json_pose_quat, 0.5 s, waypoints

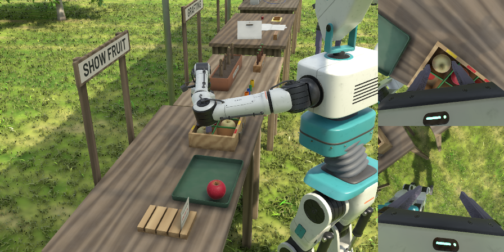R 377 -341 326, 0 0 -100, 0 -100 0, 128. L 505 296 86, 0 0 -100, 99 -11 0, 71. Base. Camera -846 1275 926, 74 -50 -45, -57 -82 -4
{"right": {"position": [0.377, -0.341, 0.326], "rotation": [0.000, -1.000, 0.000, 0.000], "gripper": 0.128}, "left": {"position": [0.505, 0.296, 0.086], "rotation": [0.000, 0.745, 0.667, -0.001], "gripper": 0.071}, "base": [0.000, 0.000, 0.000]}

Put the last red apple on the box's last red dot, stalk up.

{"left": {"position": [0.417, 0.348, 0.110], "rotation": [-0.002, 0.746, 0.666, -0.002], "gripper": 0.086}}
